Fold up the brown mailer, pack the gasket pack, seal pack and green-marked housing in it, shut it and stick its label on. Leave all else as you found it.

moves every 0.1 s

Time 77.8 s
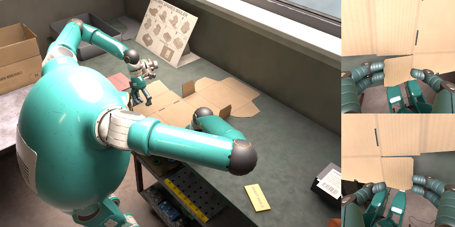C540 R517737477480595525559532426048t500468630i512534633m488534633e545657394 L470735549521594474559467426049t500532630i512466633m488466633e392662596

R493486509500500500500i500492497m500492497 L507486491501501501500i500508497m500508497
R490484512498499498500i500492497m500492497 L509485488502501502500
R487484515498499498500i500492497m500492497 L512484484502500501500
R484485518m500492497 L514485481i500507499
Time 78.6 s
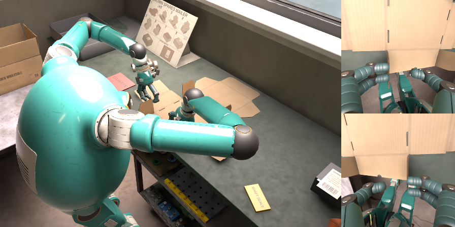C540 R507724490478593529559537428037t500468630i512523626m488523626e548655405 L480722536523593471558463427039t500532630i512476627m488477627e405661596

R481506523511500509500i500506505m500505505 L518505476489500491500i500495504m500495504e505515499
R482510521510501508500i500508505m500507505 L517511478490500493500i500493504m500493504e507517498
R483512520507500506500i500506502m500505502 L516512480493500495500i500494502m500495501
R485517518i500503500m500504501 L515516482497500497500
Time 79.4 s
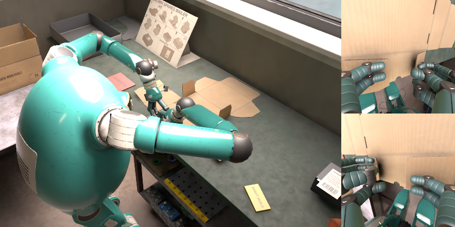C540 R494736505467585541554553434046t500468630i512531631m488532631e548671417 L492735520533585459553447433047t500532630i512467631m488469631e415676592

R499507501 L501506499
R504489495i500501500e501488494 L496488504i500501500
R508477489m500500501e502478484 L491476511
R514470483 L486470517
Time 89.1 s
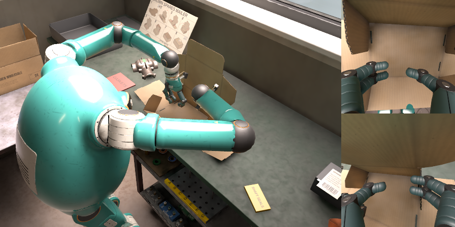C540 R540720525520575563576529442045t500468630i512531631m488529630e549662418 L508725536513599501561493421033t500524632i512473634m488473635e442660582

L473465497486501492500t500508498m500496496
Rm500508504 L469474493484501491500i500498499
Rm500508503 L464484490483502490500i500499500
L464493490484502490500t500500499e444503517
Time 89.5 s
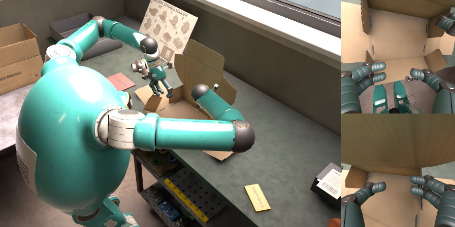C540 R540720525520575563576529442045t500468630i512531631m488531631e549662418 L492712533528593476556464425045t500532630i512469631m488469631e420658593

L474504498490501494500e457504510
L487511506495501498500e474506504
L498512509
R503508501 L506509509499500500500
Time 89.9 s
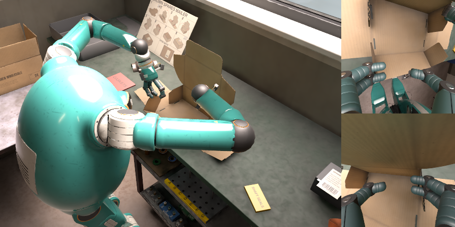C540 R540720525520575563576529441046t500468630i512531631m488533631e549661418 L487715535532590470553456427045t500532630i512470631m488470631e407660595

R502506501 L513502512497500498500
R502504501m500504502 L518500516494500496500
R502502502 L520501518493500495500m500498501
R502500501m500502502 L519503517493501494500m500497501
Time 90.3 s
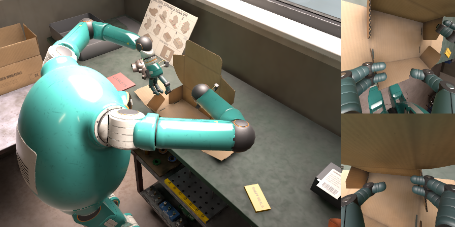C540 R540720525520575563576529442048t500468630i512531631m488535632e549661418 L494714541537585463550448431045t500532629i512469631m488471630e406662596

R502499501m500501501 L519505516493501494500
R501498501m500499500 L519507516493501494500m500497501
R501499500m500498499 L518510516494500494500m500497501
Rm500497499 L517513516494500495500
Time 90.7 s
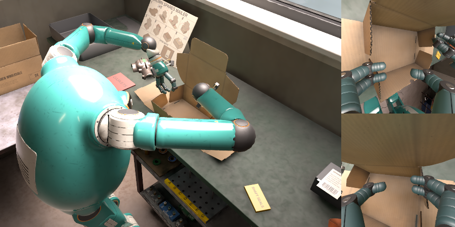C540 R541719525519575563576530442047t500468630i512531631m488534632e549661418 L502717547543578455545438436045t500532629i512469631m488470630e405667595

Rm500498499 L514513511496500498500
Rm500498499 L509512506498500501500m500496501
Rm500498499 L505510502499500501500
Rm500498499 L503510500
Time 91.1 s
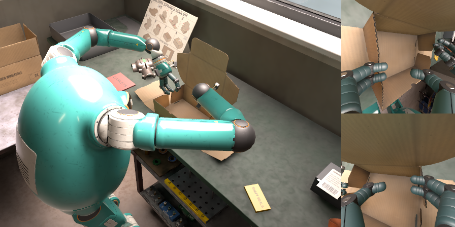C540 R540719525519575564576530442046t500468630i512531631m488531631e549661418 L506719549543577453545436438043t500532629i512474629m488471630e407671594

Li500495502
Rm500499499 Li500493503m500495502
Li500492503
Li500491504m500494503
Li500489504
Li500488504m500493503
R500501501m500501501 L500508501i500488504
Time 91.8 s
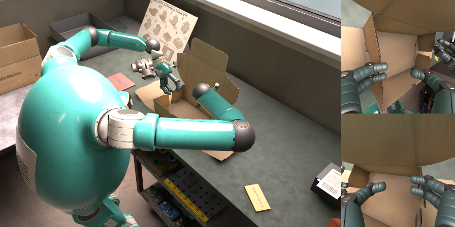C540 R540719525519575564575530442045t500468630i512531631m488530630e549661418 L506719549543577453545436438043t500532630i512474629m488470630e408671594

R500502501 Li500487504m500493503
Li500487505
Li500487504
Li500487504m500493503
Li500486504
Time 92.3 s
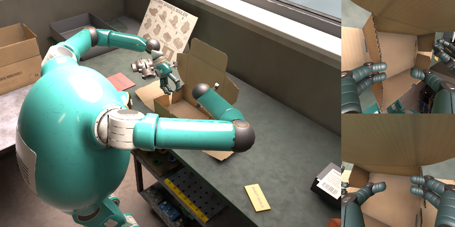C540 R540719525519575563576530442045t500468630i512531631m488530631e549661418 L506719549544577453545436437044t500532629i512471630m488470630e408671594

R503498494t500507500i500495500m500495500 Lm500492503
R507492483499500501500 Li500486504
R514493471496500504500i500495500m500495500 Li500485504
R521503462491500510500t500501499i500498500m500499500e496477469
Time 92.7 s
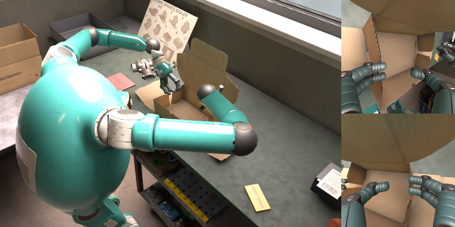C540 R544717515516578560574531440034t500475630i512526631m488526631e549657411 L506719549544577453545436437045t500532629i512470630m488469631e408671594

R525511457488500514500t500503498i500496499m500496499e495479471
R527513456487500515500t500500499i500497500m500497500e494486475 Li500485505
R526515455487500515500t500503499i500495499m500496499e494493478 Lm500493502
R526514456487500515500t500510496i500490497m500491497
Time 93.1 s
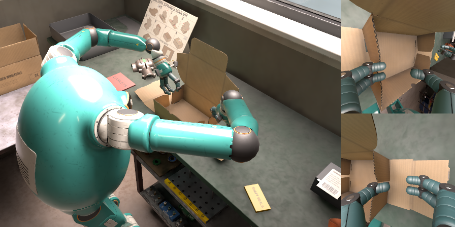C540 R555723495498590544566534434028t500477628i512522630m488522630e546650399 L506719549544577453545436437046t500532629i512470631m488468631e408670594

R525517456486500515500t500501500i500498500m500498500 Li500485504
R525515458487500514500t500497502i500502501m500502501
R520519466489500511500i500505502 Lm500494501
R514525479493500507500
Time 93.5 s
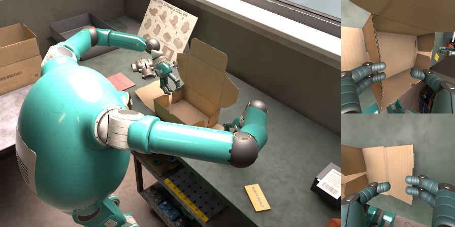C540 R563730479482594530560534428027t500477629i512521630m488522630e545653397 L506719549544577453545436437046t500532629i512469631m488469631e408670594

R507530490496500503500t500499500
R503531497498500501500
R499525504501500501500
R493513511505500504500
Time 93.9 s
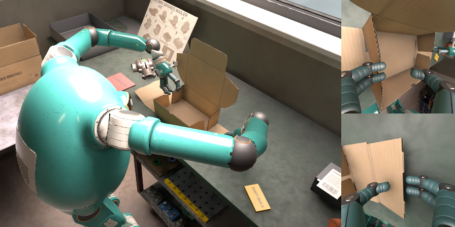C540 R564742476479594527559535427030t500476629i512523631m488523630e546659399 L506719549544577453545436437046t500532629i512470631m488469630e408671594

R492503512505500504500
R496500507503500502500 Li500484504
hold
hold
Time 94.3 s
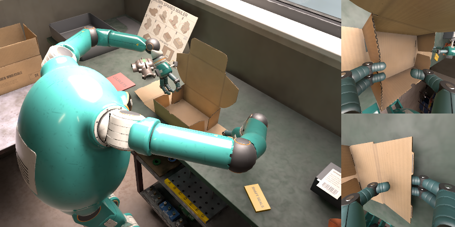C540 R562742480475591532558540429030t500476629i512523631m488523630e546661399 L506719549544577453545436437046t500532629i512469631m488468630e408670594

R498493504504500503500 Lm500495502
R495484506507500507500
R492476507510500509500e498495491
R489472507513500510500
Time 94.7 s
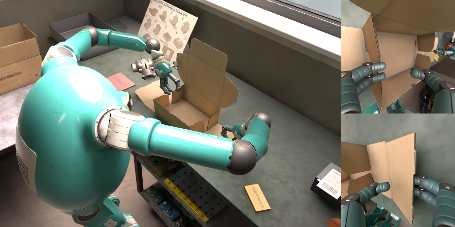C540 R559734482467584543553554435030t500476629i512523631m488523630e545660397 L506719549544577453545436437046t500532629i512469631m488469630e408671594

R486469509517499510500
R483467511521499509500
R480466513524498509500
R478466516525497509500
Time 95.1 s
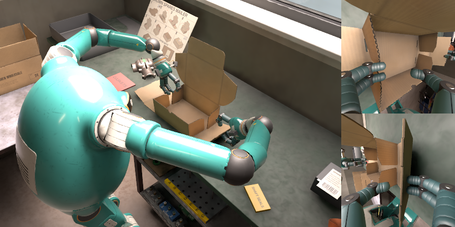C540 R551719487456562565546578457030t500476629i512524631m488523630e542660388 L506719549544577453545436437046t500532629i512469631m488469630e408671594

R475469520524497509500i500499499 Li500484504
R472473523521497508500
R470479525518497505500
R469485527514497501500i500499500e501512505
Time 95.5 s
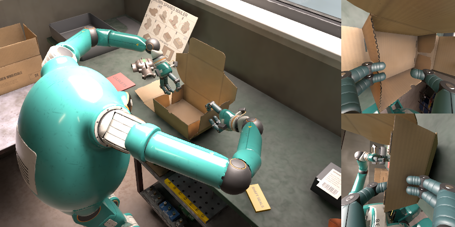C540 R540709496449538577540590482031t500475630i512524630m488523630e541667386 L506719549544577453545436437046t500532629i512468631m488469630e408671594

R468493528510498498500e502510508 Lm500495503
R471499526508499497500e503512510
R483506520t500502499i500498501 Li500486504
R496513515502500499500t500503498
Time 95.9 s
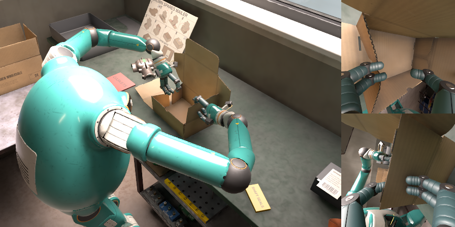C540 R528708507449531580543590493032t500474631i512522629m488523630e542671390 L506720549543577453545436437047t500532629i512465632m488471631e408671594

R513519511 Li500490502m500493502
R524526508t500504498i500501503 Li500492502
R526528508496501498500t500504498i500502503 Li500494501
R521527508491503494500t500504499i500502503 Li500495501m500492502
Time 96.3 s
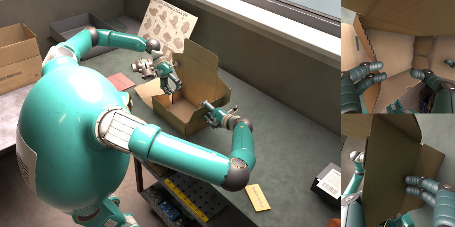C540 R537716511451535580546588490031t500475629i512522631m488523630e543677395 L506720549544577453545436437047t500532630i512464633m488471631e408671594

R511521508484506487500 Li500495501
R502520506478509483500i500501499 Li500497501
R497518506477509482500t500506499 Li500498500m500491502
R498508506480509483500t500503500 Li500498500m500491502
